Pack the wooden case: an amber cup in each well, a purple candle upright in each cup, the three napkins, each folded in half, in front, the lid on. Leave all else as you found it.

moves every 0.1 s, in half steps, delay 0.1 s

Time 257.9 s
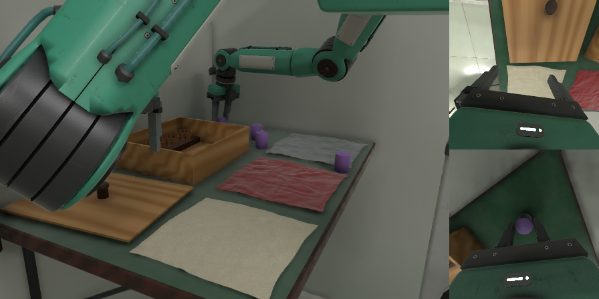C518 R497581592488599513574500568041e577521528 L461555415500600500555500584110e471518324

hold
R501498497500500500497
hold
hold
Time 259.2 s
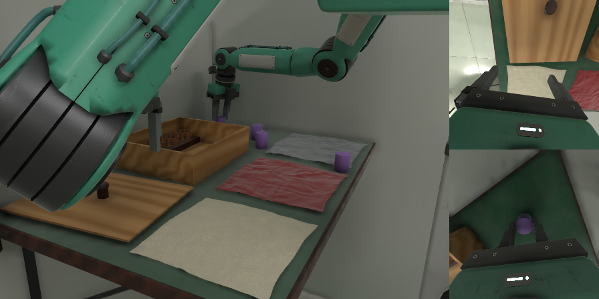C518 R497579591488599513574500568037e578521528 L461555415500600500555500584110e471518324

R508438493
R508432493
R504430491500502500500
R498432485500504500500
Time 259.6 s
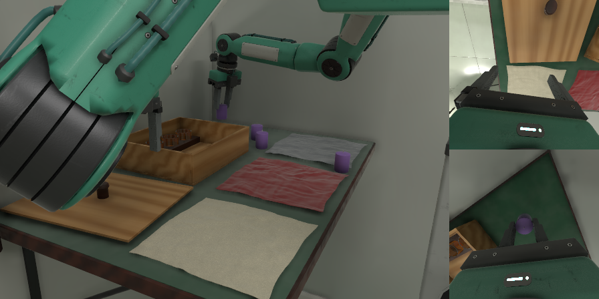C518 R499566590488598513574500568037e581520530 L461555415500600500555500584110e471518324

R487446471500506500500
R475466455500512500500
R461482440500518500500
R454492432500520500500
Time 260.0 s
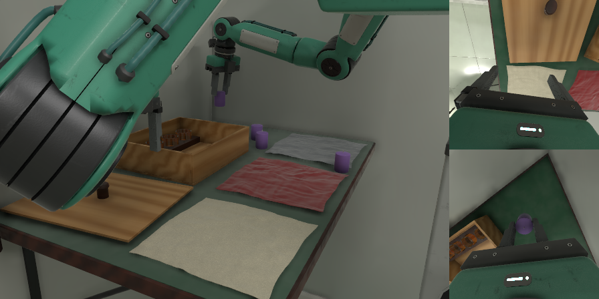C518 R494556583489598514578500562037e577521527 L461555415500600500555500584110e471518324

R451498427500520500500
R453498426500522500500
R450498425500522500500
R451498427500520500500
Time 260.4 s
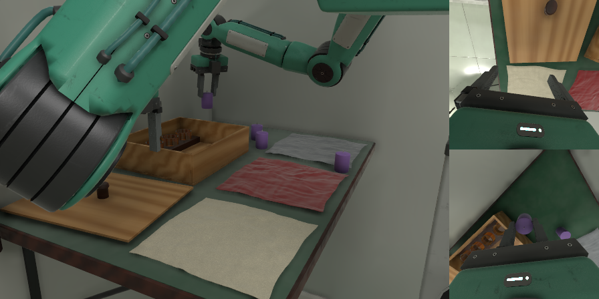C518 R484556567492598515587500549037e569525519 L461555415500600500555500584110e471518324

R452498429500520500500
R455498429500520500500
R460506442498518501500
R469518456498514501500
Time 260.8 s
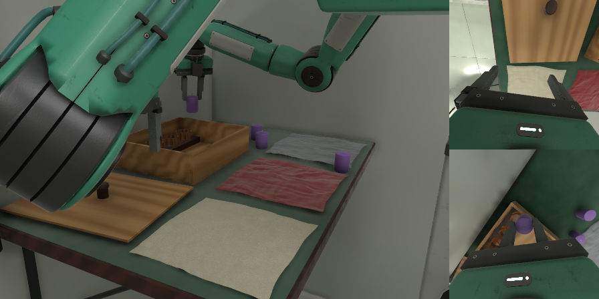C518 R473556552494598517594500535037e559526510 L461555415500600500555500584110e471518324

R480532479500508500500
R491540496
R498540504
R500534504
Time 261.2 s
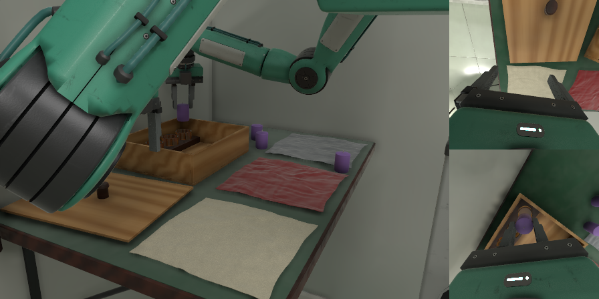C518 R469564549495598517595499530037e557527507 L461555415500600500555500584110e471518324

R502524503
R502514503
hold
hold
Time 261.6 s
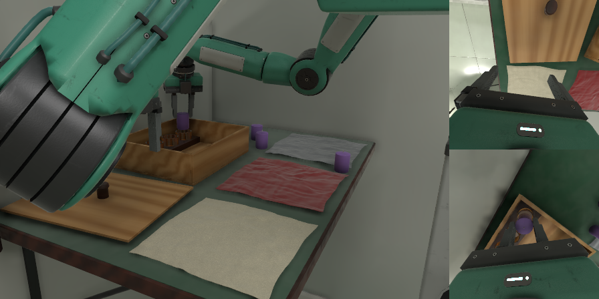C518 R469569549495599517595500530037e558527507 L461555415500600500555500584110e471518324

hold
R502498499
hold
R503500501
hold
R504504502500502500500
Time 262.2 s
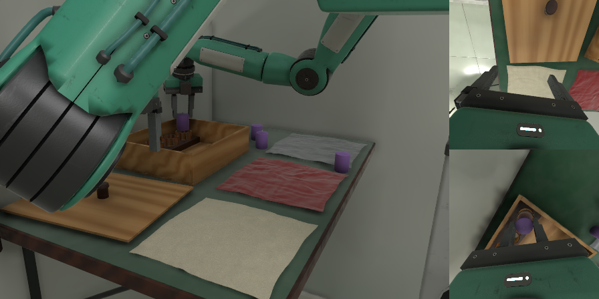C518 R469569549495598517595500530037e558527507 L461555415500600500555500584110e471518324

R503510501
R503516501
R503520501e503500505
R502522499
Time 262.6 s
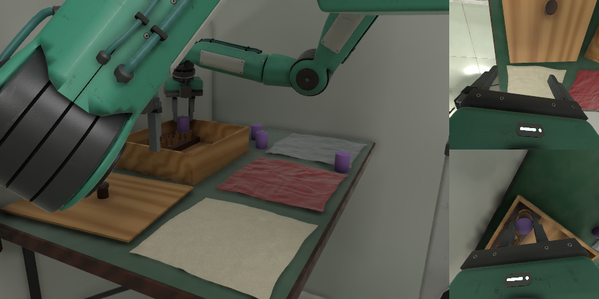C518 R469573550495599517596500530037e558527507 L461555415500600500555500584110e471518324

R502522499
R502522499
R502520499
R502514499
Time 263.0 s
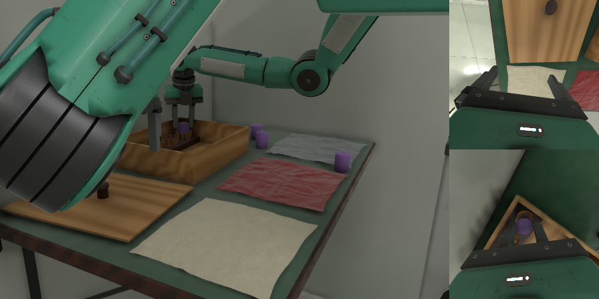C518 R469578550495599517596499530037e558528506 L461555415500600500555500584110e471518324

R502510499
hold
hold
R503502501500500500509
